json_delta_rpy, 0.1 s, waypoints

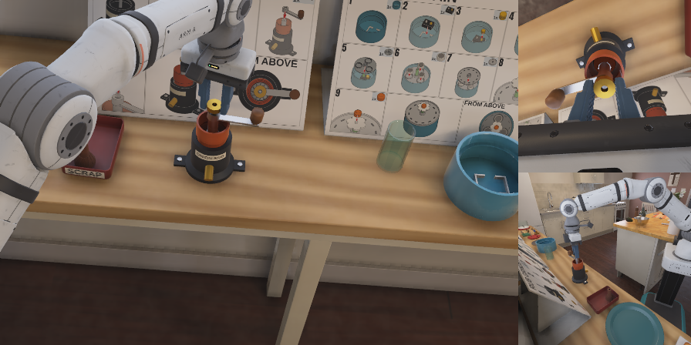R 510 -545 162, 0 0 -100, 58 81 0, 25. Camera -305 -253 1055, 57 -28 -78, -31 -94 11

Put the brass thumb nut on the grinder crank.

{"arm": {"position": {"x": 0.1, "y": -0.1, "z": 0.7}, "rotation": {"roll": 0.5, "pitch": 0.1, "yaw": 0.4}, "grip": 0.32}}
